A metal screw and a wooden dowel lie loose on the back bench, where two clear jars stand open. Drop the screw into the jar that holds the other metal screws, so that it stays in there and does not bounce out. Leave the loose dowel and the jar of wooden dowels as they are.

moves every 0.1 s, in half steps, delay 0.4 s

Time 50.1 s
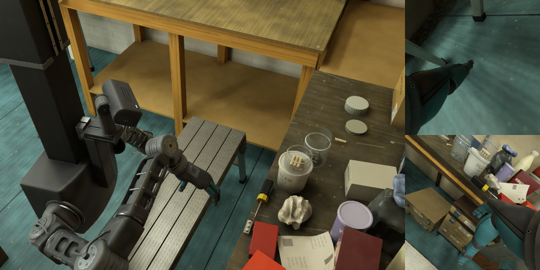C544 R496747436499600500597501474096t515488623i521606624m504606625r487607622e438716358 L479951602479596482429472435030t555396575i527359600m505345600r482355598e429824568

L497500497m500503504
hold
Lm500503504
hold
hold
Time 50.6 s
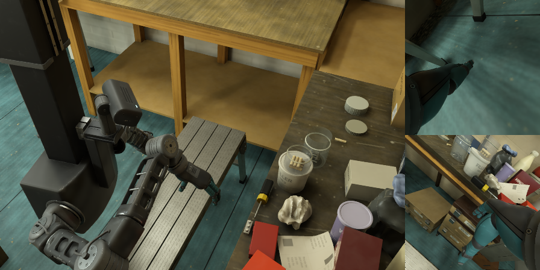C544 R496747436499600500597501474096t515488623i521606624m504606625r487607622e438716358 L479951603479596483429473435029t555396575i527359600m504346600r482355598e429824568

L494500494
L490500491
L485502487
L482502484m500504504
L479502481
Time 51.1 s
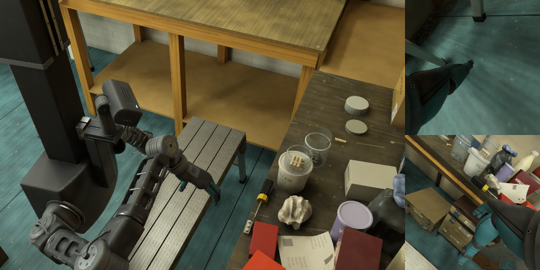C544 R496747436499600500597501474096t515488623i521606624m504606625r487607622e438716358 L479951602479596483429473435029t555396575i527359600m504346601r482355598e428824568

L477502480m500504504
L477502480
L479502481
L482502482m501504504
L484502485
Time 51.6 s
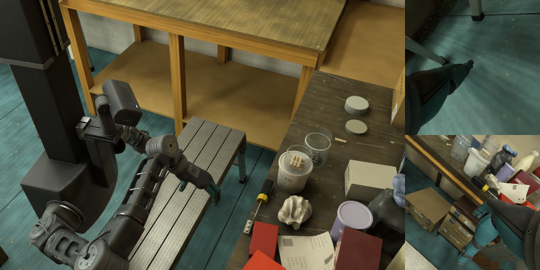C544 R496747436499600501597501474096t515488623i521606624m504606625r487607622e438716358 L475951599479596483429473435029t555396575i527358600m504346601r482355598e422823570

L489502488m501505505
Lm500504505
hold
hold
hold
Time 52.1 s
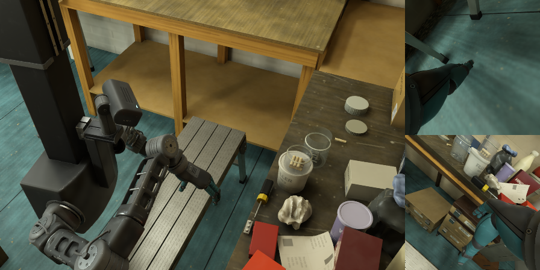C544 R496747436499600501597501474096t515488623i521606624m504606625r487607622e438716358 L472951596479596483429473435029t555396575i527358599m505347602r482355598e416824570

hold
L490502491
L484502485
L475502480
L470502476m499504504
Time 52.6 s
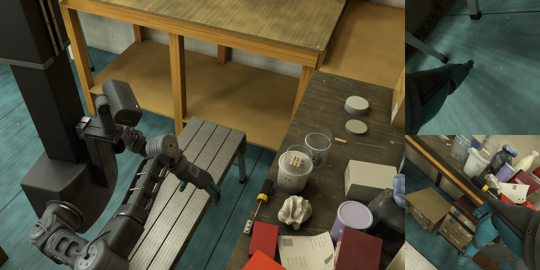C544 R496747436499600500597501474096t515488623i521606624m504606625r487607622e438716358 L472951596479596483428473435029t555396575i527358599m505347602r482355598e416824570

L468502474
L467502471m499500501e470496501
L469500472m500497497e468496501
L470498474m500497496e466498496
L468500474m500500499e464500489
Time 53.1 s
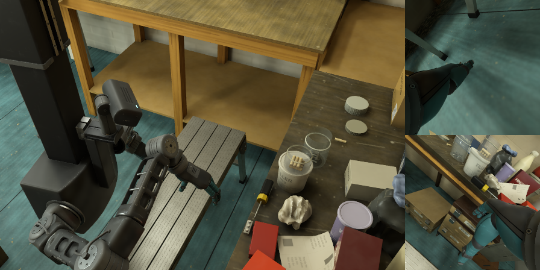C544 R496747436499600500597501474096t515488623i521606624m504606625r487607622e438716358 L467951592479596483429473435027t555396575i527358599m505350606r482355598e411824569

L467502471m500501500e464500487
L469500472m500497495e468500488
L474500475e472500489
L480500483e478500491
L485500487e485500493
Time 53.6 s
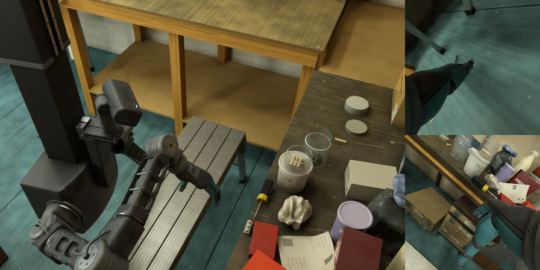C544 R496747436499600500597501474096t515488623i521606624m504606625r487607622e438715358 L459951585478596482429472435027t555396575i527358599m504351607r482355598e402823568

Le492500498
L499500498m500501500
Lm500497496
hold
Li500498497
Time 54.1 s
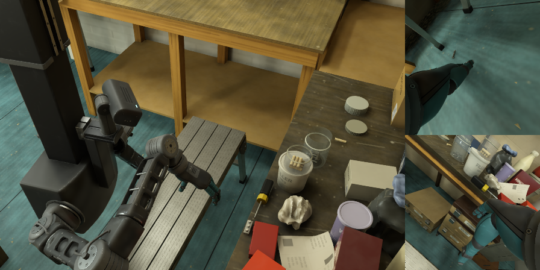C544 R496747436499600500597501474096t515488623i521606624m504606625r487607622e438715358 L453951579478596482429472435027t555396575i527358599m504350606r482355598e395823565

hold
L501496502
L504484507
L511476520500504500500
L518474531502508499500
L527478542507514498500
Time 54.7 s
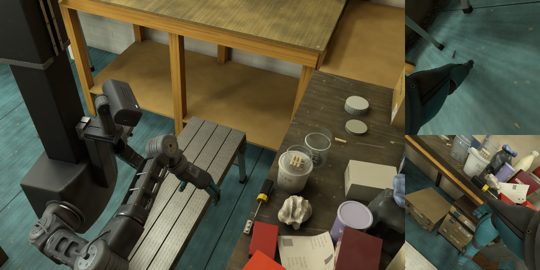C544 R496747436499600500597501474096t515488623i521606624m504606625r487607622e438716358 L453951579478596482429472435027t555396575i527358600m504350606r482355598e395823565

L535486548509520499500
L544492555511524497500
L550492563511524497500
L547492565511522497500
L542490561511522497500
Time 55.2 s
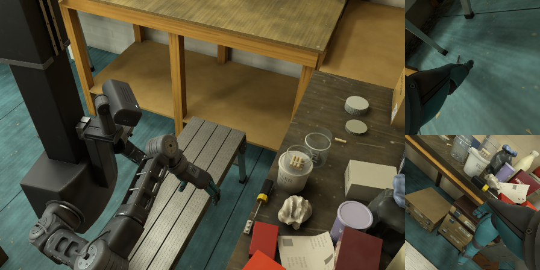C544 R496747436499600501597501474096t515488623i521606624m504606625r487607622e438716358 L457945587478597487424475440027t555396575i527359600m504350606r482355598e397819572

L535492548511524497500
L530496538511524497500
L522500530511520497500
L516504522509516499500
L510504514504512499500
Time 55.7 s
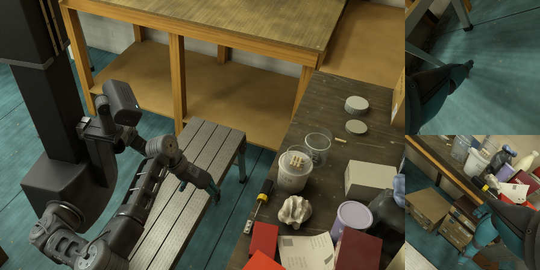C544 R496747436499600500597501474096t515488623i521606624m504606625r487607622e438716358 L469943603479598502412482456027t555396575i527359600m504350606r482355598e409817577

hold
hold
hold
hold
Lt503502501i500499499
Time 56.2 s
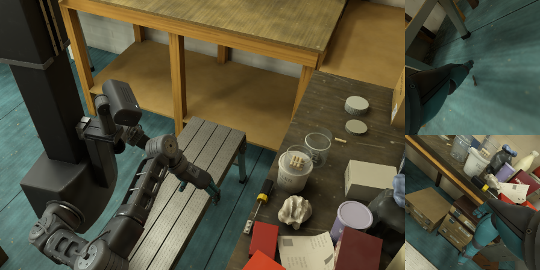C544 R496747436499600500597501474096t515488623i521606624m504606625r487607622e438716358 L474944609481598512406486468027t555396575i527359600m504350606r482355598e414818577

Lt519519511i498507507m500502501r500502502
Lt521547530i496519516m500518512r502509509
Lt499574543i495529521m500533517r503519515
Lt455588539i497527516m500536513r504526517
Lt442569520m500521506r503519511
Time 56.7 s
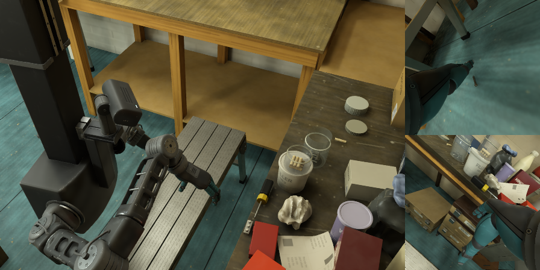C544 R496747436499600500597501474096t515488623i521606624m504606625r487607622e438716358 L474944610482598512406486469029t558398576i527359600m504350607r482355598e414818577

Lt461538503m500511501r502517507
Lt485518497r501511504
Lt492507498
L500506500
L502518499
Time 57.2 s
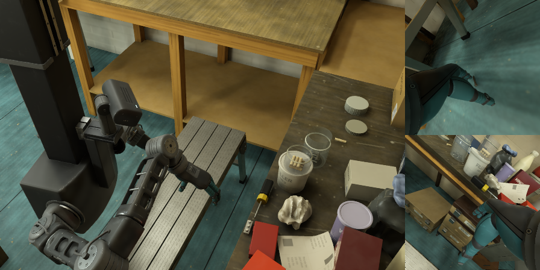C544 R496747436499600500597501474096t515488623i521606624m504606625r487607622e438716358 L474944610481598512406486469089t536495626i521394624m504390625r487382617e414818577

L503528497
L503528497t499500500
L501524498
L499518502
L496512501
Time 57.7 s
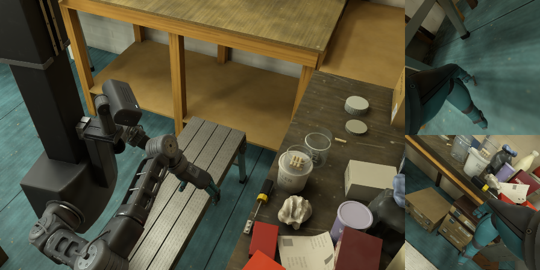C544 R496747436499600500597501474096t515488623i521606624m504606625r487607622e438716358 L474945610482598512406486469096t516512623i521396625m504394625r488393621e416819576

L492506500
L488504498
L484502497
L482500497
L478500495i499498499
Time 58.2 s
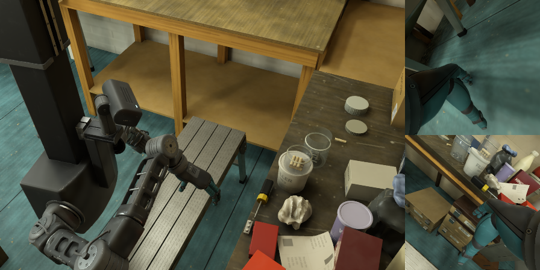C544 R496747436499600500597501474096t515488623i521606624m504606625r487607622e438716358 L474951609481598512406486469096t515512623i521396625m504394625r488393621e423823570

L476500497i499497499
L474502496
L478500497
L482500497i500498499
L486500498
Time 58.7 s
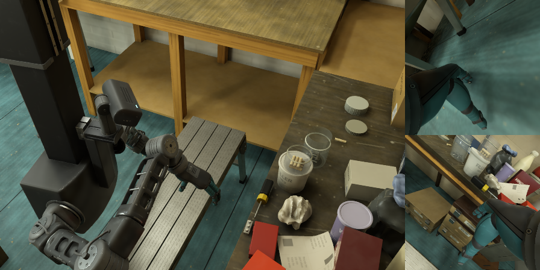C544 R496747436499600500597501474096t515488623i521606624m504606625r487607622e438716358 L469951608482598512406486469096t515512623i521396625m504394625r488393621e417823570

hold
hold
Li500498499
Lm500500501
hold
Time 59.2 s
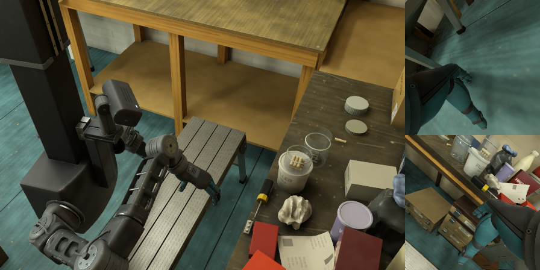C544 R496747436499600501597501474096t515488623i521606624m504606625r487607622e438716358 L465951608482598512406486468096t515512623i521394624m504394625r488393621e413823570

hold
Li500496499
hold
Li500496498m500500499
Li500499500
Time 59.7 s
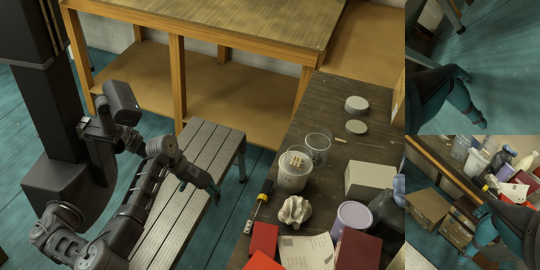C544 R496747436499600500597501474096t515488623i521606624m504606625r487607622e438716358 L465951608482598512406486468096t515512623i521396625m504394626r488393621e413823570

L494502498i500501501
L486502498i500502501
L476500495
L468500494
L460502494
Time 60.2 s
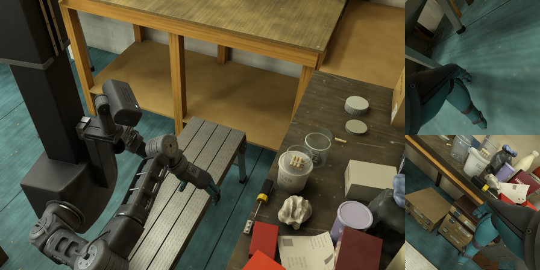C544 R496747436499600500597501474096t515488623i521606624m504606625r487607622e438716358 L465951608482598512406486468096t515512623i521392623m504393625r488393621e413823570

L454502492
L447500490
L441500488
L440502490m501501501
L442502493
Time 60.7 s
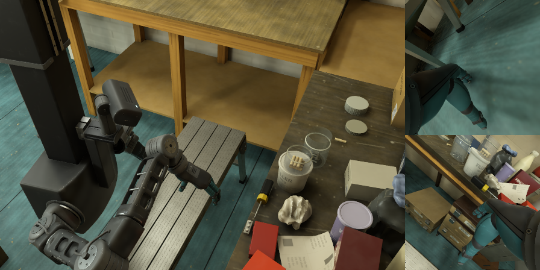C544 R496747436499600500597501474096t515488623i521606624m504606625r487607622e438716358 L457951607482598512406486468096t515512623i521394624m504393625r488393621e405823569

L442500493
L440500490
L440502490m500501500
L444502491i499501500
L452500492
